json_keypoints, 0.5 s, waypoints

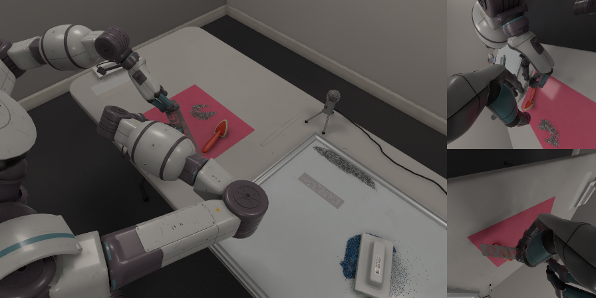R 638 101 113, 84 -41 -34, 11 76 -64, 0, tips 21 45 153, 30 64 155, 6 66 155. L 668 182 187, 57 -6 -82, 24 97 10, 56, tips 21 -20 153, 30 -96 155, 6 -96 154. Camera 250 -605 967, 41 48 -77, 75 -67 -2
{"right": {"points": [536.6, 150.4, 153.9, 636.7, 92.9, 119.5, 639.0, 108.3, 106.5], "thumb": [21.4, 44.6, 153.4], "index": [29.9, 64.2, 155.0], "middle": [5.7, 66.3, 155.1]}, "left": {"points": [599.9, 189.1, 284.9, 677.4, 219.2, 190.5, 659.6, 145.7, 183.0], "thumb": [21.1, -19.6, 153.3], "index": [30.3, -95.8, 154.6], "middle": [5.9, -96.2, 154.4]}}

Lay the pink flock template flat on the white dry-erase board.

{"right": {"points": [536.6, 150.4, 153.9, 636.7, 93.0, 119.5, 639.0, 108.4, 106.5], "thumb": [24.2, 68.7, 144.7], "index": [29.1, 47.4, 147.5], "middle": [6.6, 56.5, 150.4]}, "left": {"points": [601.3, 197.7, 315.4, 678.9, 227.6, 220.9, 661.0, 154.4, 213.4], "thumb": [21.1, -19.8, 153.3], "index": [29.3, -95.9, 154.6], "middle": [5.9, -96.2, 154.5]}}
